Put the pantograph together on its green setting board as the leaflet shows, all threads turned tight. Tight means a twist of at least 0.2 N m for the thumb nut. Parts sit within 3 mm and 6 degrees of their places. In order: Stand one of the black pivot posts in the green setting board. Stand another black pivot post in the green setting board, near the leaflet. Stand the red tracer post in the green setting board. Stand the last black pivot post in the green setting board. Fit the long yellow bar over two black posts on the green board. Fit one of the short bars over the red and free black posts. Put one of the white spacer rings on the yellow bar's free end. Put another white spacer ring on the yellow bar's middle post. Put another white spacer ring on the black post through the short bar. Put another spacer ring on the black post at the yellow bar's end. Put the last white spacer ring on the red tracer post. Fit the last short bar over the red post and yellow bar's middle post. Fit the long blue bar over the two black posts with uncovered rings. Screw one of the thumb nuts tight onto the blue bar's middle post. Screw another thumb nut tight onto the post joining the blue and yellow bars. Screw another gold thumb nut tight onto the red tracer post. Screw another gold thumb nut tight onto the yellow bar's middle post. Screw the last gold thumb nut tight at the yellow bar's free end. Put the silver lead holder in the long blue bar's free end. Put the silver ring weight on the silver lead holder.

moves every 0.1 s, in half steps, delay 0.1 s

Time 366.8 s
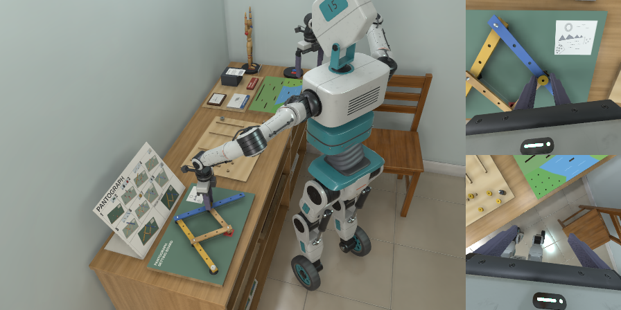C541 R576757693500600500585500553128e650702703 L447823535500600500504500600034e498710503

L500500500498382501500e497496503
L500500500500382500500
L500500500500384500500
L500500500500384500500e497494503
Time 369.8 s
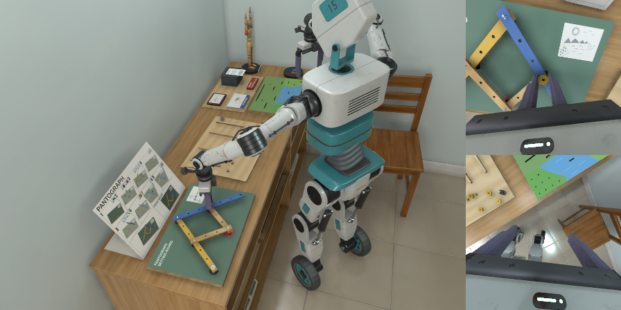C541 R577757693500600500585500553128e650702703 L447823535500600499512501599025e498710503

L501500502501618502500
L500502500502616499500e505504496
L500500500502616499500
L501500502500618500500e503506497
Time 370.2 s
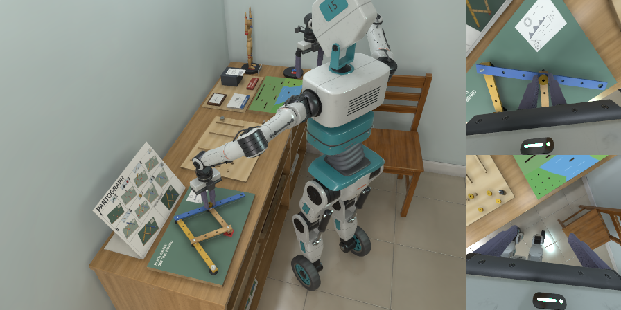C541 R577757693500600500585500553128e650702703 L447823535500600500590500543023e498711503

L501502502500618500500
L501502502500616500500e503508497
L501500502502616499500
L501500502502618499500
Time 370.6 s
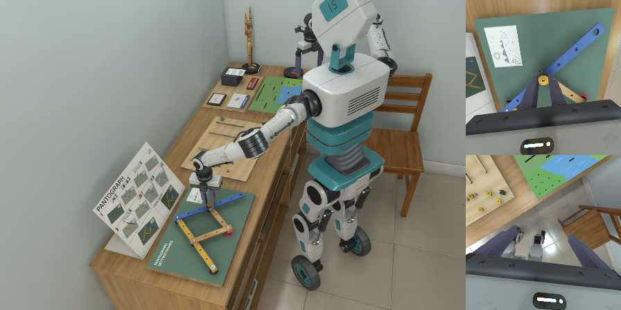C541 R577757693500600500585500553128e650702703 L447823535499600500594500467023e499712502

L500502500500614500510e503506497
L501500502500592500500
L501500502500558500500
L500500500500486500500
